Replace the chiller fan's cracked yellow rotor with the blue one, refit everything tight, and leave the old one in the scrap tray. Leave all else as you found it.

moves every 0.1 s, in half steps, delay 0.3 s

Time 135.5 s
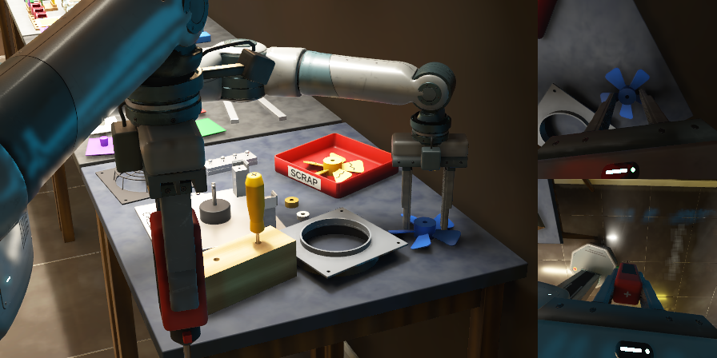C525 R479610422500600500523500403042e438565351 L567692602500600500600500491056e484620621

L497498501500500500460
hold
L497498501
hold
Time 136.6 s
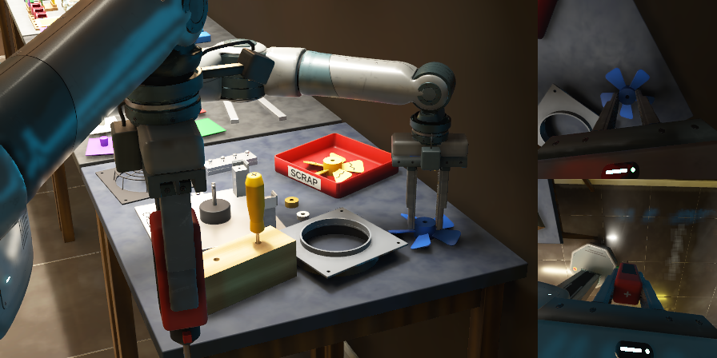C525 R479610422500600500523500403042e438565351 L567691602499600500600501492039e484620620

L424422517
L391434525e423472596
L373446528e407478600
L364458528e406484593
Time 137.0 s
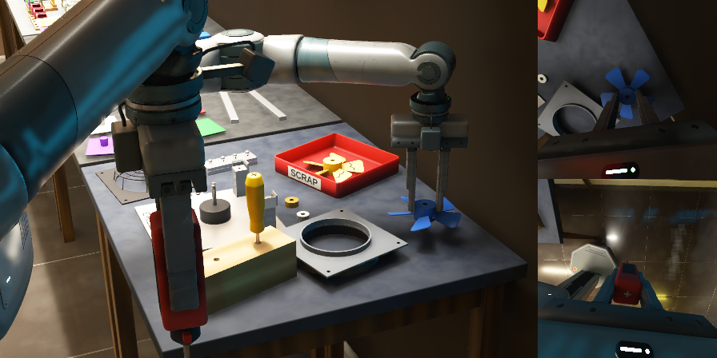C525 R479610422500600500523500403042e438565351 L566681602500600500600500491039e483615623

L361464528e401488587
L361468528
L360472527
L360474527
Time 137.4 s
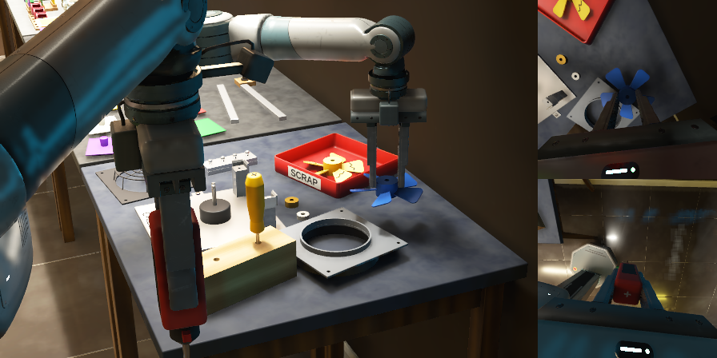C525 R478610422500600500523500403042e438565351 L547671606501600501600499492039e468611639

L360474527
L359476529
L359480529499500502500
L359484529
